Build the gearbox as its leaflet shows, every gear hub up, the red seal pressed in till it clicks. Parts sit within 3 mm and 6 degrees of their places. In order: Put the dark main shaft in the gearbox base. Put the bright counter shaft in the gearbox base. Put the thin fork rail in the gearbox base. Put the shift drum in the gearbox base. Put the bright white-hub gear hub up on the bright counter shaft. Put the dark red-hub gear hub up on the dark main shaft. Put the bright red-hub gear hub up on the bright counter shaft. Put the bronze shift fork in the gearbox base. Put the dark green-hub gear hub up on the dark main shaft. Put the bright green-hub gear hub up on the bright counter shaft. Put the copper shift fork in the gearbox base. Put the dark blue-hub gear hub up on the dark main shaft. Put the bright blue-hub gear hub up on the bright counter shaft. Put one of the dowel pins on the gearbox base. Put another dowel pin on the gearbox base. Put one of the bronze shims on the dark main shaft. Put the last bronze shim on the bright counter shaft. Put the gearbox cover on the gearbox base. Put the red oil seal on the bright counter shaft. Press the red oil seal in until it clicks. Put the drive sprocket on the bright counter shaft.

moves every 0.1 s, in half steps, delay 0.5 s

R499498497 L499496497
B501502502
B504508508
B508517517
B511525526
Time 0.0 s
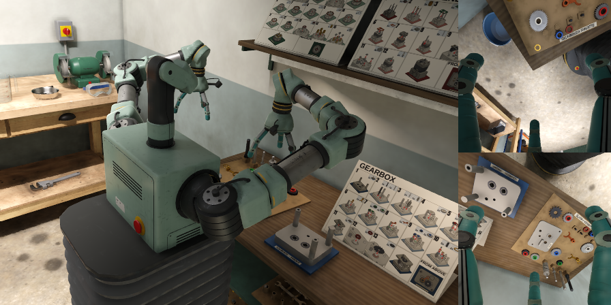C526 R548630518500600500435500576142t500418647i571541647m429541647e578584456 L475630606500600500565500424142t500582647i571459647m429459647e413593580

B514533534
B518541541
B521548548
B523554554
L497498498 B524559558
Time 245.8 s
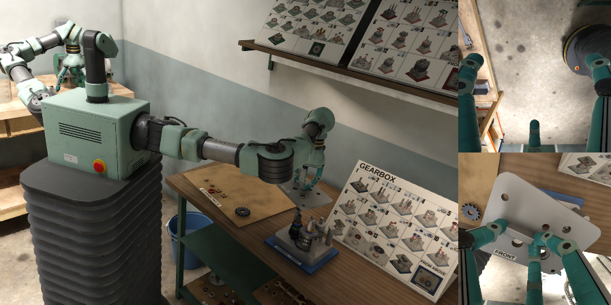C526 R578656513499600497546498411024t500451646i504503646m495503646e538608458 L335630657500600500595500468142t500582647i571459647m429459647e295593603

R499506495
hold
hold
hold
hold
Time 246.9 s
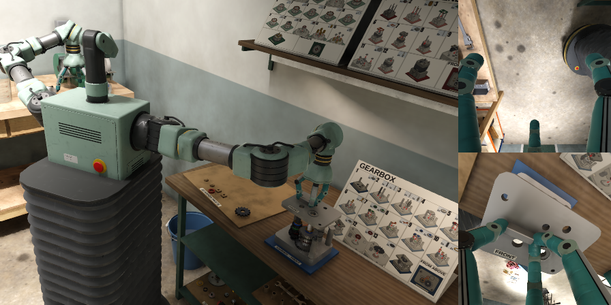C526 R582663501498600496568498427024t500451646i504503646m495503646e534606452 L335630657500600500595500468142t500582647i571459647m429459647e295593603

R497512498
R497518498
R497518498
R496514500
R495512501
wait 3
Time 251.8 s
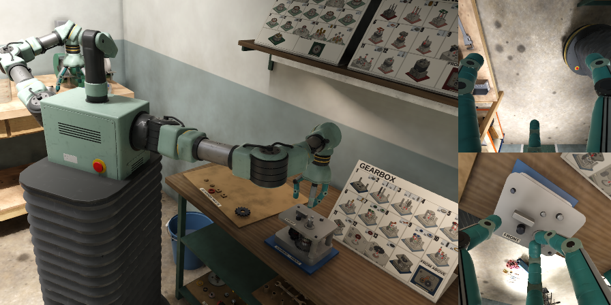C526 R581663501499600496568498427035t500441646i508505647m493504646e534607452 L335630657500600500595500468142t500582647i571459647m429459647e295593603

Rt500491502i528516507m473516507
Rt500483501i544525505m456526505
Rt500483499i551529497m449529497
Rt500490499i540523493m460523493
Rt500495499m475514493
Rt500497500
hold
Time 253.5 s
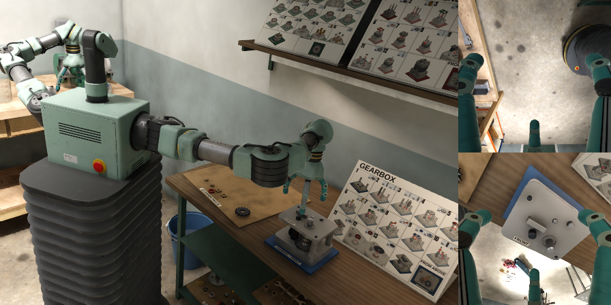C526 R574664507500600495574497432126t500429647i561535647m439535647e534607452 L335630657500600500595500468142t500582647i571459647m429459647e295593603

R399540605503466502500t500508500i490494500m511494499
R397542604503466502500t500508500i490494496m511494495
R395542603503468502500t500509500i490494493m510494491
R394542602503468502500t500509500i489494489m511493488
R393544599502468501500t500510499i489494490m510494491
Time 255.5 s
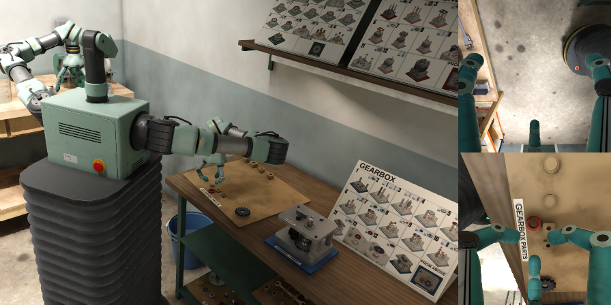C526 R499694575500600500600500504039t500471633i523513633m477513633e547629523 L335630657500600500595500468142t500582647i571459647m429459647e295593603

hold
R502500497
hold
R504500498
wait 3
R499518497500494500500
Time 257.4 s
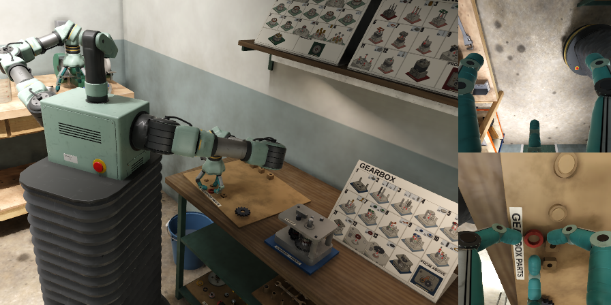C526 R499705575500600500599500511038t500472633i523513633m477513633e546635524 L335630657500600500595500468142t500582647i571459647m429459647e295593603

R501500498500498500500
Rm504498500
Rt500503500i496498500m504498500
R501500498500500500500i496498500m504498500
Rt500503500
Rt500500501i500500501m500500501
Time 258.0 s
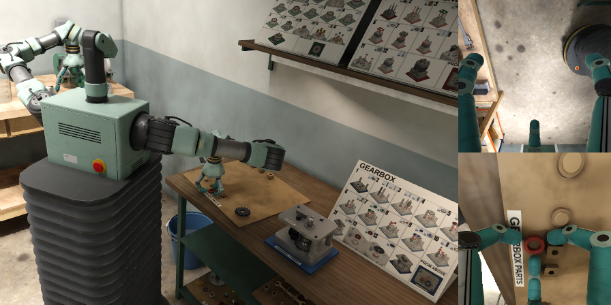C526 R499708575500600500599500511037t500473632i523513632m477513632e546636524 L335630657500600500595500468142t500582647i571459647m429459647e295593603

Rt500500499i498499499m502499499
Rt500502498i495497497m505497497
Rt500504498i493496496m507496496
R499498497t500504498
R499492497
R499482497
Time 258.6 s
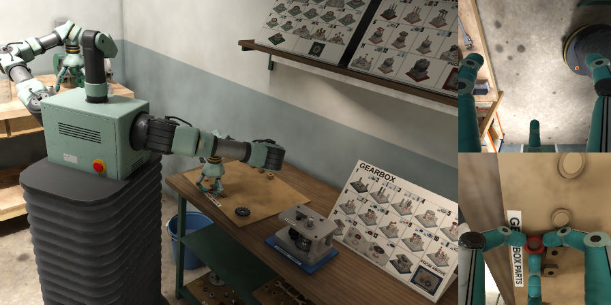C526 R499708575500600500599500512026t500479632i518510632m482510632e546636524 L335630657500600500595500468142t500582647i571459647m429459647e295593603

R501468498
R501456498i495497497
R499448497
R499452497
hold
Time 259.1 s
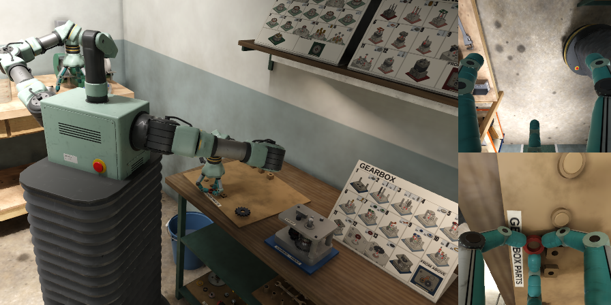C526 R499708575500600500599500512023t500479632i517509631m483509631e546636524 L335630657500600500595500468142t500582647i571459647m429459647e295593603

R501482498
hold
hold
hold
R519490488500510500500
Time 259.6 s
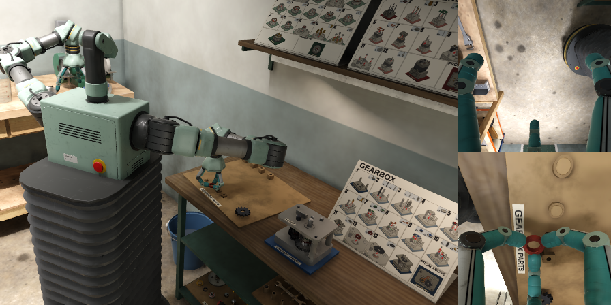C526 R499700575500600500599500512023t500479632i517509631m483509631e546633524 L335630657500600500595500468142t500582647i571459647m429459647e295593603

R539482474500522500500
R561472459500536500500
R575466447500544500500
R581462436500550500500
R583462430500552500500
R581460425500552500500
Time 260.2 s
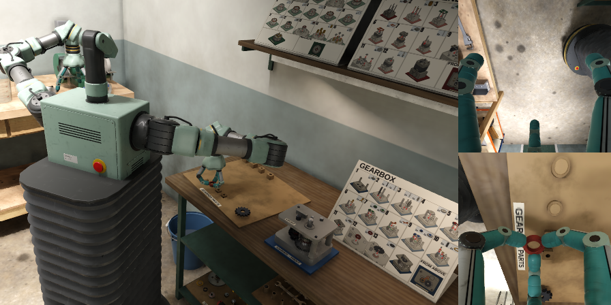C526 R499699575500600500599500511023t500479632i517509631m483509631e547632524 L335630657500600500595500468142t500582647i571459647m429459647e295593603

R579460421500552500500
R575460419500552500500
R572460417500552500500
R570460416498552499500
R569460413498552499500
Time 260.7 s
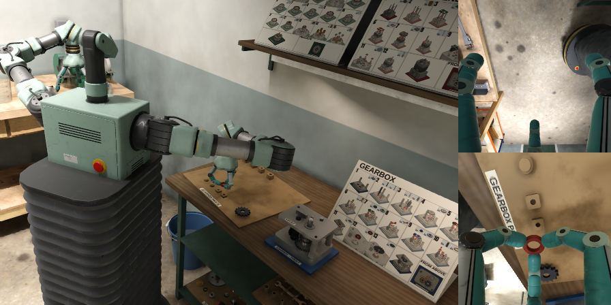C526 R512693566500600500599500484023t500479632i517509631m483509631e550626507 L335630657500600500595500468142t500582647i571459647m429459647e295593603

R568460412498552499500
R566460411501552498500
R564460410501552498500
R563462409500554500500
R563462409500554500500
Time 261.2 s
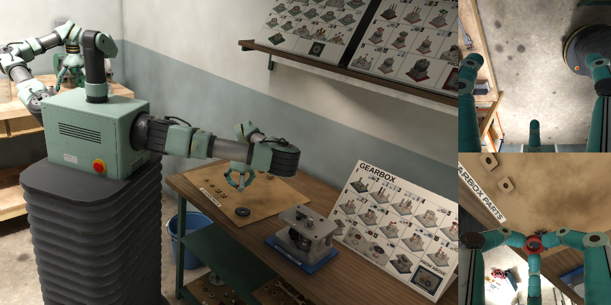C526 R527686551500600500588500452023t500479632i517509631m483509631e548618484 L335630657500600500595500468142t500582647i571459647m429459647e295593603

R563462409500554500500e455478423
R564462410500552500500e455480427
R564464410500552500500e458486438
R566466411498552499500e461486447
R568466415498552499500
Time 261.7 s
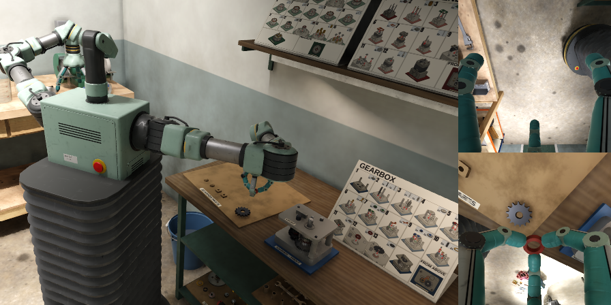C526 R538680536500600500569500427023t500479632i517509631m483509631e541610464 L335630657500600500595500468142t500582647i571459647m429459647e295593603

R570466416498552499500
R574468418500552500500
R574468421500552500500
R578470423500552500500e486492485
R582474428499552497500m505496497e494496494
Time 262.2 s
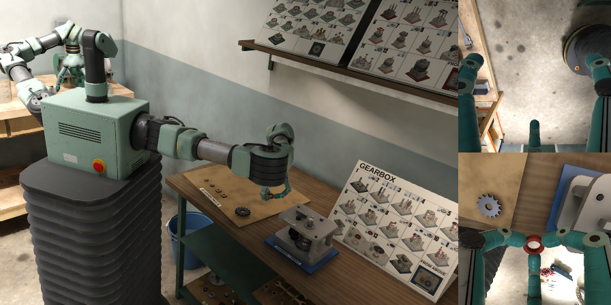C526 R551673519500600500540500408023t500479632i517509631m483509631e532606450 L335630657500600500595500468142t500582647i571459647m429459647e295593603

R584478431499552497500e500502500
R579488440499548497500e508500510
R571496451500542500500e511500513
R547500467500528500500e512500514
Re508502510
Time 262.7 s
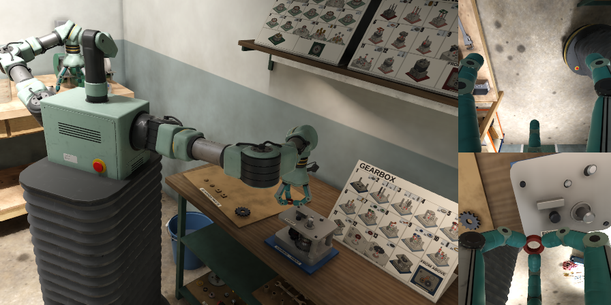C526 R566667502499600500503500400023t500479632i517509631m483509631e527603444 L335630657500600500595500468142t500582647i571459647m429459647e295593603

hold
hold
hold
hold
hold
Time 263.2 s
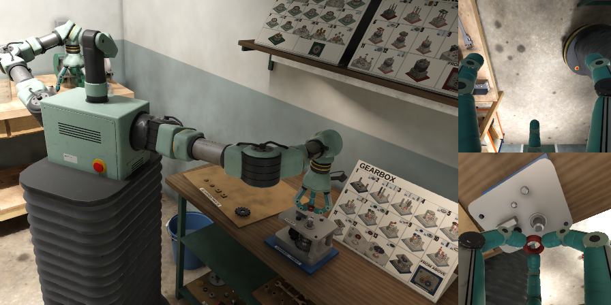C526 R580665492500600500473500404023t500479632i517509631m483509631e528603445 L335630657500600500595500468142t500582647i571459647m429459647e295593603

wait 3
R496514500
R496528500
R496538500
R497538498
R497534498
R498530499
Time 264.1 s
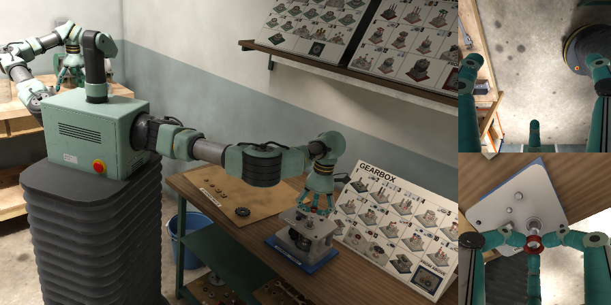C526 R582665491500600500471500404023t500479632i517509631m483509631e528603445 L335630657500600500595500468142t500582647i571459647m429459647e295593603

R498532499
R498536499
R499536497
R498534499e505520503
R498522499i495497497m505498497
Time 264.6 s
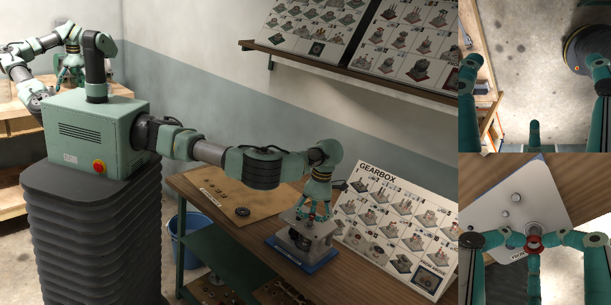C526 R581672491500600500471500404023t500479632i517509631m483509631e528606445 L335630657500600500595500468142t500582647i571459647m429459647e295593603

hold
hold
hold
hold
Rt500503499i496497498m504498498
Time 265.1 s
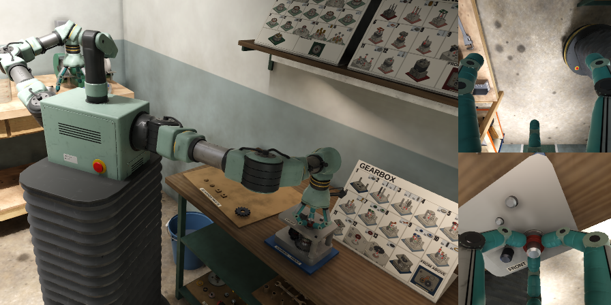C526 R581679491500600500471500404023t500479632i517509631m483509631e529608445 L335630657500600500595500468142t500582647i571459647m429459647e295593603

Rt500501500i499499500m501499500
Rt500499500i501500500m499500500
Rt500498500i502501500m498501500
R499496497t500498500
R499492497
R498482499
R497476501
R497476501
Rt500500501i501501501m499501501
hold
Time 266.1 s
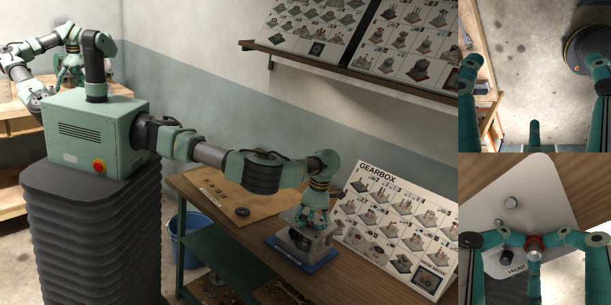C526 R581680491500600500471500404027t500478631i518510631m482510631e529609445 L335630657500600500595500468142t500582647i571459647m429459647e295593603

hold
Ri501501501
hold
R498498499t500504500i497498500m503498500
Rt500505500i496498500m504498500
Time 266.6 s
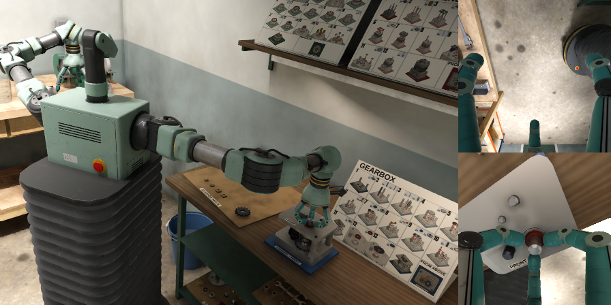C526 R581677491500600500471500404028t500477632i519510631m481510631e529608445 L335630657500600500595500468142t500582647i571459647m429459647e295593603

Rt500505500i496497500
Rt500501499i498499499m502499499
Rt500506496i491495494m509495494
Rt500501499i497498498m503498499
Rt500506497i490495494m509495495
Rt500506497i490494494m509495494
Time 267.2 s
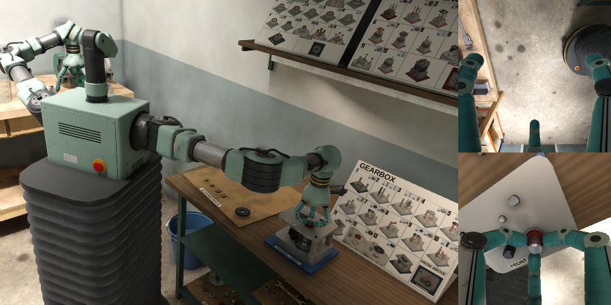C526 R581677491500600500471500404023t500481632i517510633m483510632e529608445 L335630657500600500595500468142t500582647i571459647m429459647e295593603

R498498499
R498502499i491495495m508496495
R498508499t500504499i493497497m506497497
R500514500t500502499i495498498m504498498
R500520500t500501500i497499499m503499499
R500524500t500500501i498499500m502500500
R500526500t500499501i499499500m501500501
R499526497m500499501
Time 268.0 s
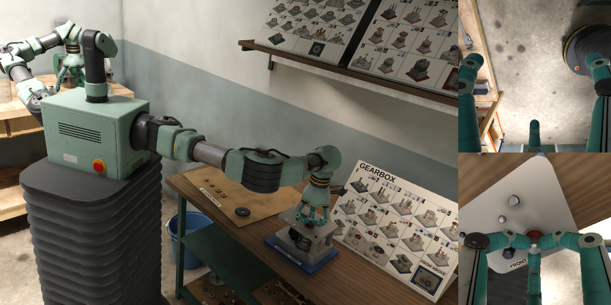C526 R581677491500600500471500404012t500485630i512507630m488507630e529608445 L335630657500600500595500468142t500582647i571459647m429459647e295593603

R499532497m501499501
R501536498t500501501i496498500m503498500
R501540498t500504500i493496498m506496498
Rt500506498i490495496m509495496
Rt500507498i489493495m510494495
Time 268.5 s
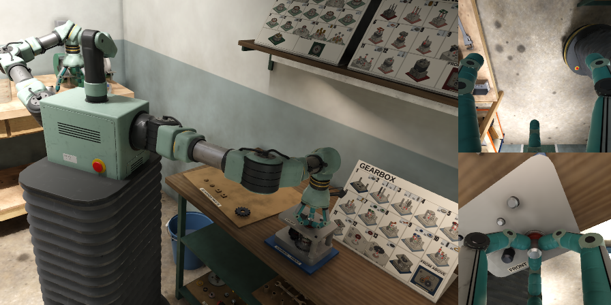C526 R581679491500600500471500404013t500485630i512507630m488508630e529608445 L335630657500600500595500468142t500582647i571459647m429459647e295593603

R501538498t500508497i487493493m512493494
Rt500509497i486492493m513492493
Ri485491492m514491493
Rt500510496m514491492
R501534498t500508497i488493494m511493494
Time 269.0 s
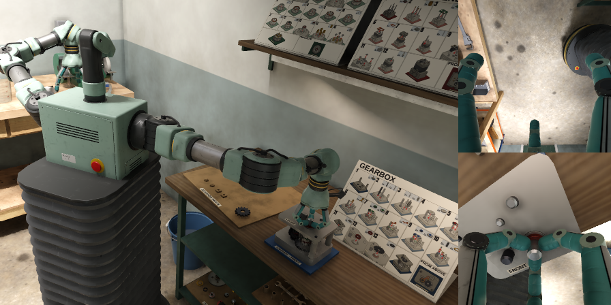C526 R581679491501600500470501405013t500485629i513507628m488508628e529609446 L334631657500600500595499468142t500582647i571459647m429459647e295593603

R501518498t500503499i495497498m504497498
R501500498t500499500i500500501m500500501
R501478498t500498500i501500500m499500500e498492499
R501452498i501500501m499500501e494490494
R499426497
R497408498
R497408498
R497420501t500498503i502501502m499501502
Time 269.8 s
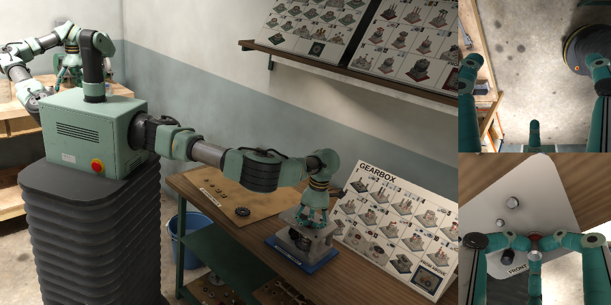C526 R581680491501600500471500404013t500486627i513508627m487508627e530609446 L334630657500600500595500468142t500582647i571459647m429459647e295593603

R498444499t500497504i503502503m497502503
Rt500496503i504502503
Rt500497502i503502502m497501502
hold
Ri501501501
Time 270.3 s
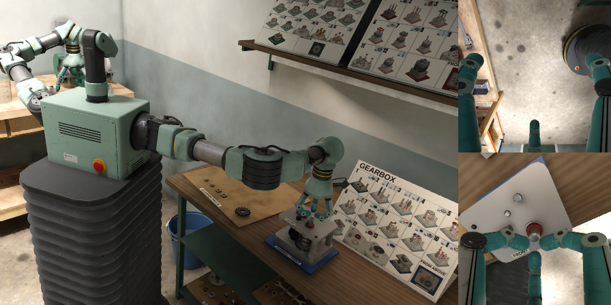C526 R582668491500600500471500404016t500484628i513508628m486508629e528605445 L335630657500600500595500468142t500582647i571459647m429459647e295593603

hold
Rt500499501i501500501m499501501
Rt500493507i507504507m493504507
Rt500478513i523513515m477513515
Rt500457514i538522515m462522515
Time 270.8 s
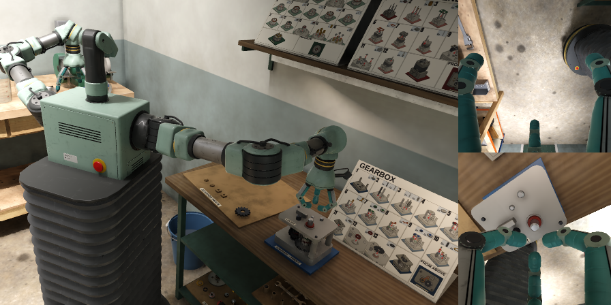C526 R581661491500600500471500404025t500479632i518510632m483510632e528602445 L335630657500600500595500468142t500582647i571459647m429459647e295593603

Rt500453508i544525507m456525507
Rt500463501
Rt500479498i518510497m482511497
hold
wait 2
R495498501t500501500i499500500m501499500
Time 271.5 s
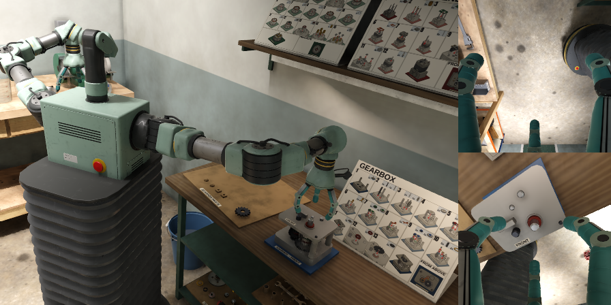C526 R581661491500600500471500404106t500439649i553531649m447530649e528602445 L335630657500600500595500468142t500582647i571459647m429459647e295593603

R477500519t500513500i492495500m508495500
R455502541i489494500m510494500
R428506564t500511500i490494500m510494500e501516498
R407510583t500506500i491495500m510494500
R396514594500498500500t500505500i490495500m510494500
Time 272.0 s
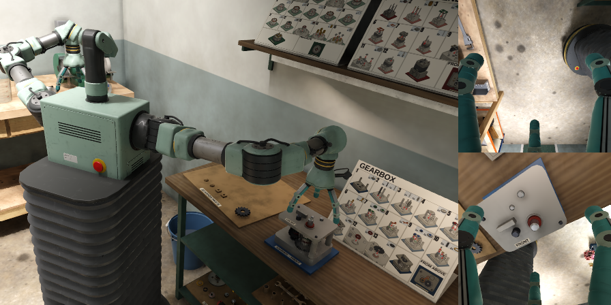C526 R581661491500600500471500404142t500418647i571541647m429541646e528602445 L335630657500600500595500468142t500582647i571459647m429459647e295593603

R391516598t500505500i490495500m510494500
R390522600t500506500i490495500m510494500e528526531
R391528598502498501500t500507500i490494500m510494500e536530545
R393538595t500508500i490494500m510494500e540532551
R397550593502498501500t500508500i491494500m508495500e544528563
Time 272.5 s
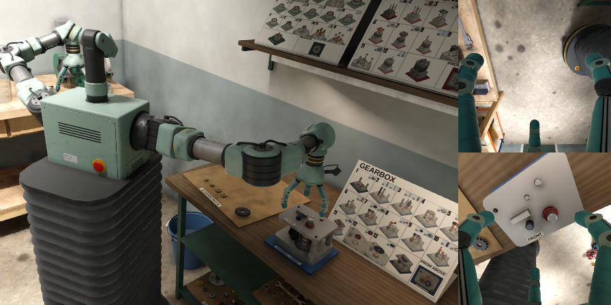C526 R573662499500600500471500404119t500432647i558533647m442534647e528603445 L335630657500600500595500468142t500582647i571459647m429459647e295593603

R403568587t500508500i496497500m504498500e546528569
R408582581502498501500t500508500i497498500m503498500e546530576
R417590574t500508500
R424594567t500502499i494496499m506496499
R438588554t500512497i482490495m518490495
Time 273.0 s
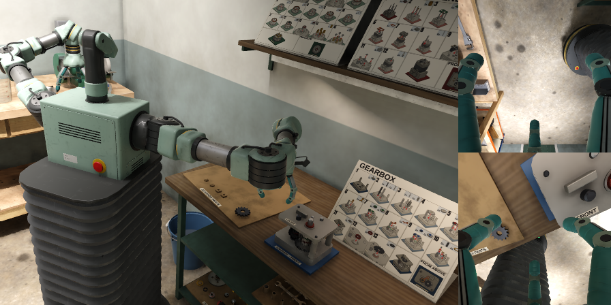C526 R553667519501600500472500404089t500442647i543525647m457525647e533608451 L335630657500600500595500468142t500582647i571459647m429459647e295593603

R452576539t500504499i496498499m504498499
R471552522t500502500i505503501m495503501
hold
R494510503
hold
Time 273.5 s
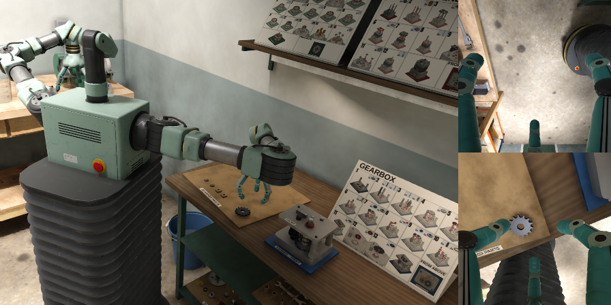C526 R536682534501600500473500404072t500454647i537521647m463521647e542613465 L335630657500600500595500468142t500582647i571459647m429459647e295593603

hold
hold
R498522499
R497544498
R497560498
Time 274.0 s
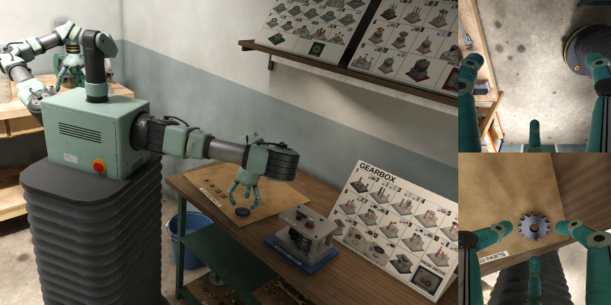C526 R531693540500600500473500404067t500458646i536521647m464520646e545616473 L335630657500600500595500468142t500582647i571459647m429459647e295593603

R497560498500498500500
R499544497
hold
hold
hold
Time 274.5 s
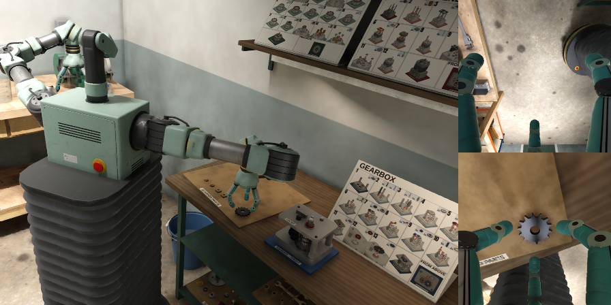C526 R530697540500600500473500404069t500457646i537521647m463521647e545616474 L335630657500600500595500468142t500582647i571459647m429459647e295593603

R498498499
hold
Rt500504500i496498500m504498500
hold
Rt500504500i496497500m504498500
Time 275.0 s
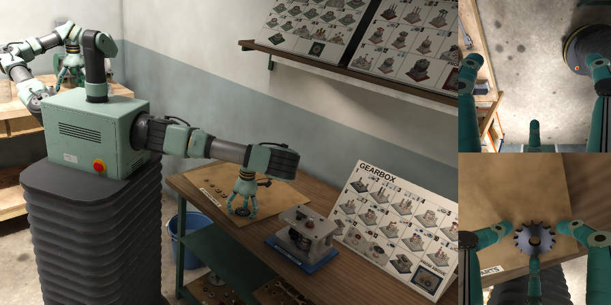C526 R530704540500600500474500404069t500457646i537521647m463521647e546617477 L335630657500600500595500468142t500582647i571459647m429459647e295593603

Rt500504500i496497500m504498500
Rt500504500i496497500m504497500
Rt500504500i495498500m504497500
Rt500504500i499500500m504497500
Rt500500501i498499499m501500499
Rt500505499i492495498m507496498
Rt500510497i485491495m513493495
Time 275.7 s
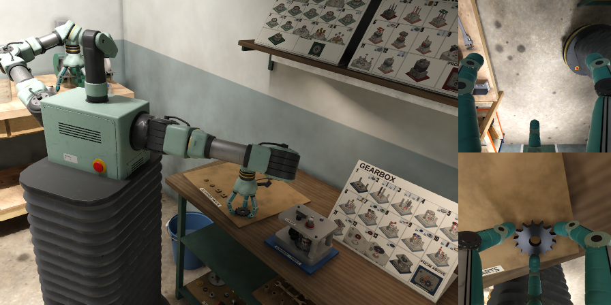C526 R530704540500600500474500404061t500461646i533519647m467519647e546617477 L335630657500600500595500468142t500582647i571459647m429459647e295593603

Rt500513496i482490494m517490494
R499494497
R498486499t500512496
R498476499
R498468499
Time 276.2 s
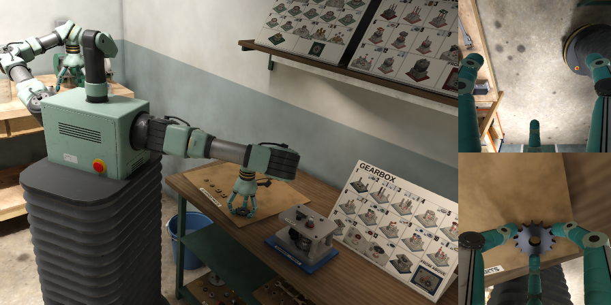C526 R530704540500600500474500404054t500465647i531517647m470517646e546617477 L335630657500600500595500468142t500582647i571459647m429459647e295593603

R499460497
R501458498
R501466498
hold
R498490499
hold
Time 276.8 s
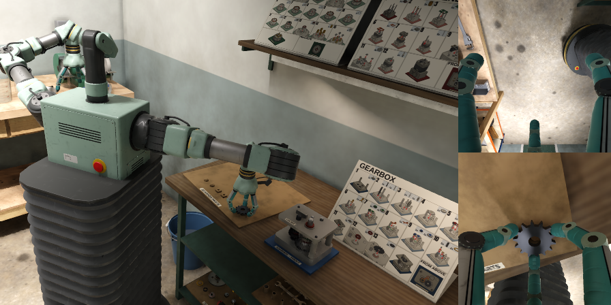C526 R530701540500600500474500404051t500466646i529517646m471516646e546617476 L335630657500600500595500468142t500582647i571459647m429459647e295593603

hold
R512474484
R527448470
R544418452500502500500
R556400440e465478421
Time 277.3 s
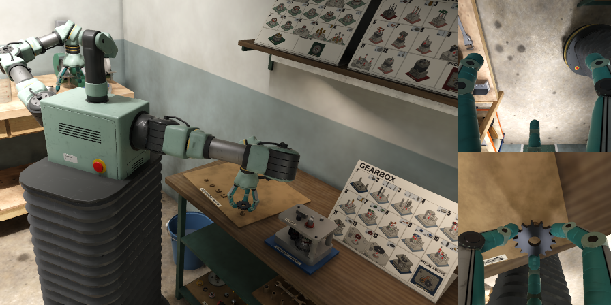C526 R530696540500600500474500404051t500466646i529517646m471516646e545616474 L335630657500600500595500468142t500582647i571459647m429459647e295593603

R564390431e458480413
R570390425500502500500
R577402416
R586416409
R593430401500502500500
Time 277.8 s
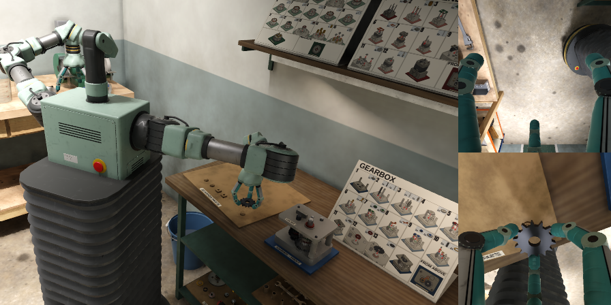C526 R533691537500600500474500404051t500466646i529517646m471516646e544614469 L335630657500600500595500468142t500582647i571459647m429459647e295593603

R595438398e457468447
R598444395e463470457
R598448395498502499500e467472465
R597454397498502499500e476474477
R593460401i484490494m516492495
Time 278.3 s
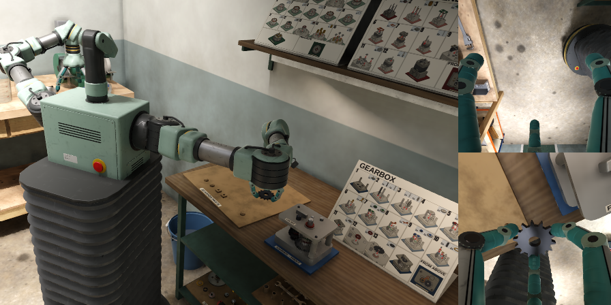C526 R549670521500600500472500404051t500466646i529517646m471516646e535609453 L335630657500600500595500468142t500582647i571459647m429459647e295593603

R581474413
R566486427
R543496451
hold
hold
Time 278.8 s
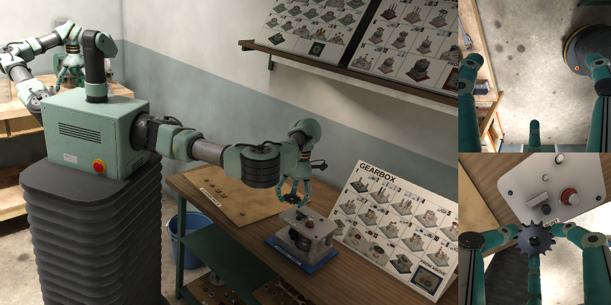C526 R567661502500600500471500404051t500466646i529517646m471516646e527604444 L335630657500600500595500468142t500582647i571459647m429459647e295593603

hold
hold
R498496499500502500500
hold
hold
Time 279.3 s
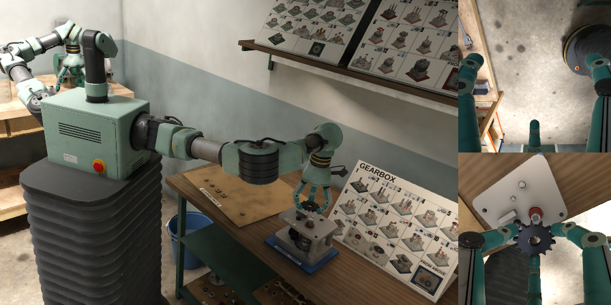C526 R578659491500600500471500404051t500466646i530516646m471517646e526600443 L335630657500600500595500468142t500582647i571459647m429459647e295593603

R504512500
R511526502
R517540503
R519544504
R512542503
R507538500e507522504
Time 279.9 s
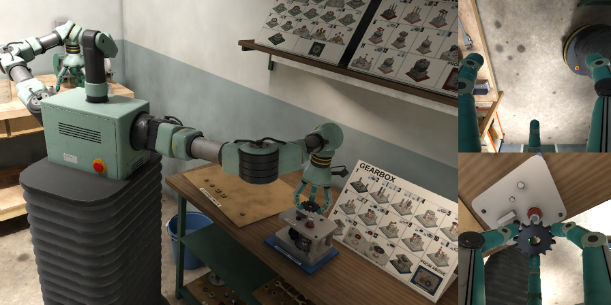C526 R578659490500600500470500405051t500466646i530516646m471517646e526600443 L335630657500600500595500468142t500582647i571459647m429459647e295593603

R501532498
R498528499501500498500
R498524499
R498524499
R498522499
